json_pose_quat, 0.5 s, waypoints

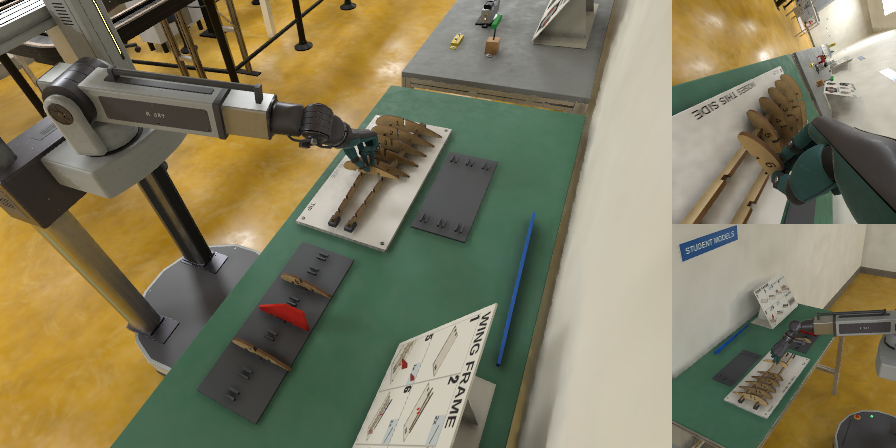R 660 246 73, 39 -4 -92, 4 100 -2, 1, tips 15 38 122, 24 54 121, 6 55 123, -8 28 64, -17 31 56. Base. Camera 1014 -538 794, -36 57 -74, 90 41 -12
{"arm": {"position": [0.660, 0.246, 0.073], "rotation": [0.202, 0.019, 0.979, -0.014], "gripper": 0.001, "thumb": [0.015, 0.038, 0.122], "index": [0.024, 0.054, 0.121], "middle": [0.006, 0.055, 0.123], "ring": [-0.008, 0.028, 0.064], "little": [-0.017, 0.031, 0.056]}, "base": [0.000, 0.000, 0.000]}

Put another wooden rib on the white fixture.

{"arm": {"position": [0.661, 0.263, 0.061], "rotation": [0.203, 0.019, 0.979, -0.011], "gripper": 0.000, "thumb": [0.016, 0.050, 0.117], "index": [0.023, 0.050, 0.119], "middle": [0.006, 0.049, 0.120], "ring": [-0.008, 0.029, 0.064], "little": [-0.017, 0.031, 0.057]}}
